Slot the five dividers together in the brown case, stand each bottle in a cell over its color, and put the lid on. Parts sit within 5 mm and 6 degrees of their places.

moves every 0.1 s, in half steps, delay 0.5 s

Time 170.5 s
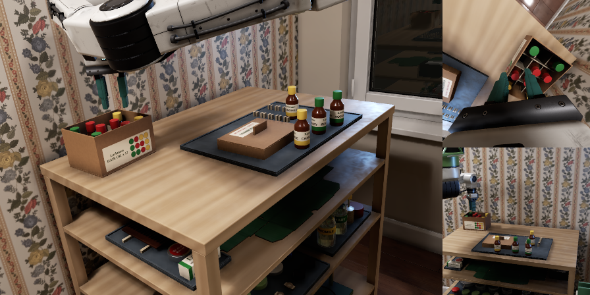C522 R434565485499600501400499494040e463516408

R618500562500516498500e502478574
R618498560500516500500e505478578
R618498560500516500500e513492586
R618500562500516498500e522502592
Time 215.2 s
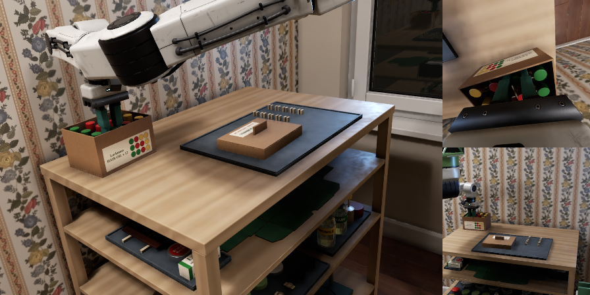C522 R426583483500600500428500431023e465523410

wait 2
R500474500
R504446501500502500500e491466496
R520424502500508500500
R542422504500516500503
R576446509500534500500
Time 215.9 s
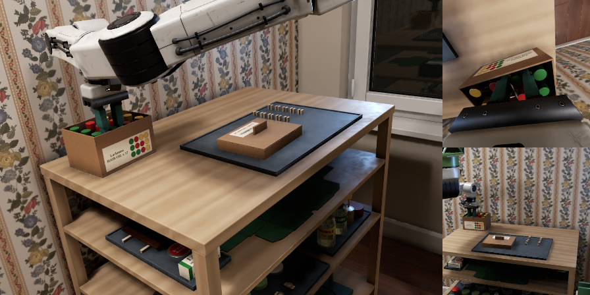C522 R426583483500600500428500431030e464522410

R604478511498552500500
R622498512498562498500e503506484
R626500515498562498500
R626500515500560500500
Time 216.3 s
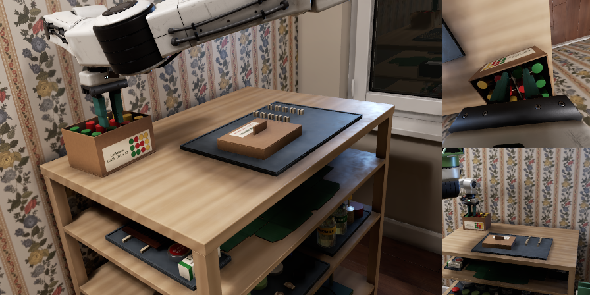C522 R427574484499600500426500433030e463517409

R626500515500560500500
R626500513500560498500
R626500515498560498500e498504532
R626502515498560498500e497500544
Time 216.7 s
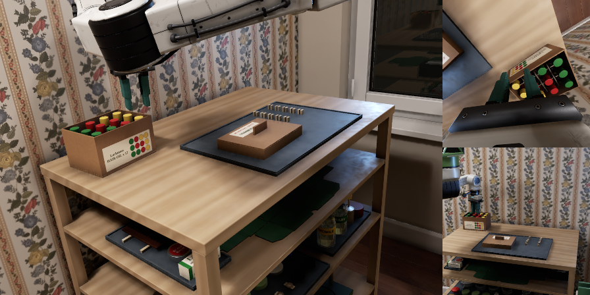C522 R447567486499600500408499460033e463516405

R624500514500560500500e498500553
R616502513500560498500e499502555
R602502510500556498500
R572506508500542500500
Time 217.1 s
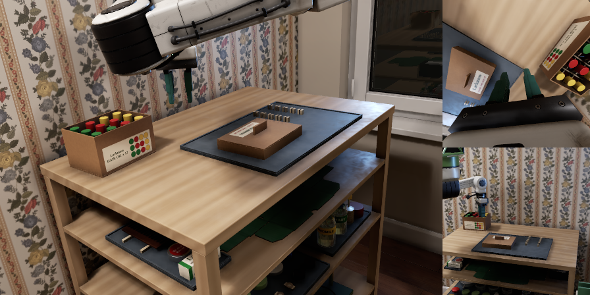C522 R473567489499600500400499502033e464518407

R546512505500524500500
R530522504498510498500
R524528503
R514532503500500500500
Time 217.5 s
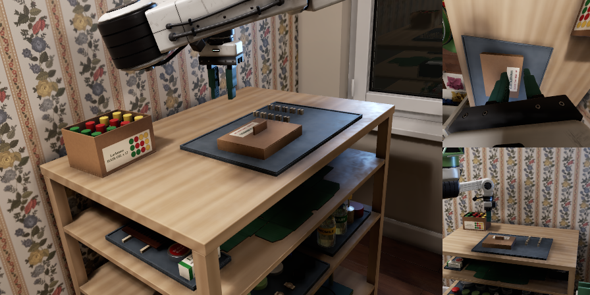C522 R498567492499600500410499545033e463518418

R508530502
R502520500
hold
hold
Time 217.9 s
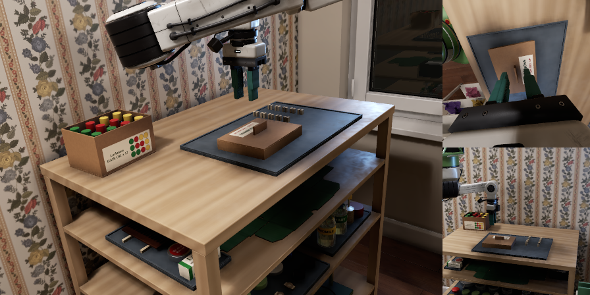C522 R510570493500600500422500563033e464520425

hold
hold
R510516510
R520532522
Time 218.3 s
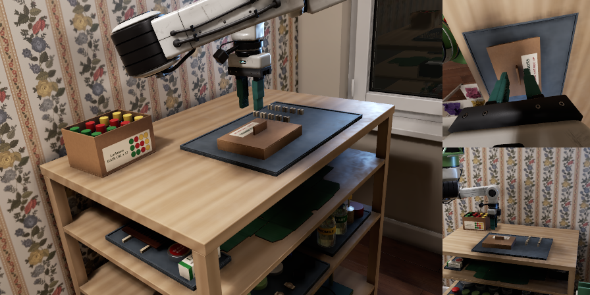C522 R512576493500600500422500563033e465523426

R526546532
R526548532
R520546522
R510540512
R501534504
